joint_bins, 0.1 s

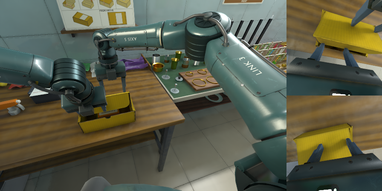R joints 107 9 -112 63 -63 82 50, 548 -46 113, -4 1 -100, -3 -100 -1, 75. L joints 126 17 -123 114 -91 57 93, 454 43 115, 42 -2 -91, -3 -100 0, 62. Torso joints 261. Base. Camera 109 -28 438, 72 -25 -64, -33 -95 0

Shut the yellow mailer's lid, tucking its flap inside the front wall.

129 128 124 131 131 124 129 174 127 127 127 132 124 127 133 144 128 128 128 128
